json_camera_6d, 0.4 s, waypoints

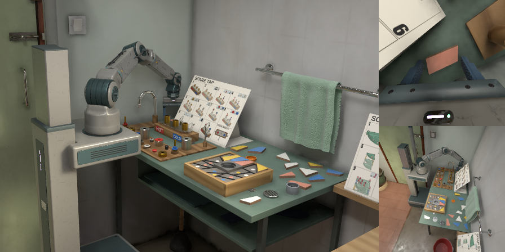R -92 -44 2493, -3 95 30, -99 1 -12, 79. Base. Camera 717, 3 -96 -29
{"arm": {"position": [-0.092, -0.044, 2.493], "rotation": [0.121, 0.299, -0.947, -0.992, 0.011, -0.123], "gripper": 0.079}, "base": [0.000, 0.000, 0.000]}

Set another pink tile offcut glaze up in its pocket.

{"arm": {"position": [-0.092, -0.041, 2.494], "rotation": [0.121, 0.299, -0.946, -0.992, 0.012, -0.123], "gripper": 0.077}, "base": [0.000, 0.000, 0.000]}
